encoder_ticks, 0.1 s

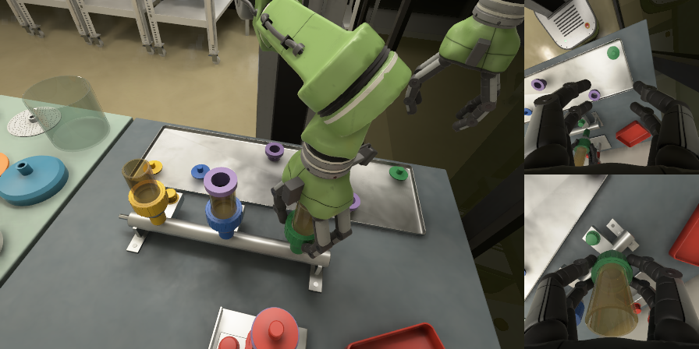R joints -16 49 3 46 137 122 119, 650 -35 133, 0 -1 -100, 82 57 -1, 41, tips 19 -28 146, 18 29 146, -18 30 146, -18 -29 146. L joints 0 -30 95 52 110 159 -10, 458 198 228, 1 0 -100, 51 86 0, 60, tips 18 38 146, 18 -37 146, -18 -38 147, -18 38 147. Torso joints 832. Base. Camera 879 -109 518, -65 1 -76, -4 100 4
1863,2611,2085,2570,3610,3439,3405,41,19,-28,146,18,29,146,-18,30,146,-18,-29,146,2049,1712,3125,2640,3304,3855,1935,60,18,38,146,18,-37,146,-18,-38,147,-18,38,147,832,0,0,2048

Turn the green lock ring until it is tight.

1863,2620,2077,2568,3610,3440,3494,26,19,-17,143,18,13,142,-18,17,143,-18,-11,142,2050,1712,3125,2641,3305,3854,1934,60,19,39,146,18,-37,146,-18,-38,147,-18,39,147,832,0,0,2048
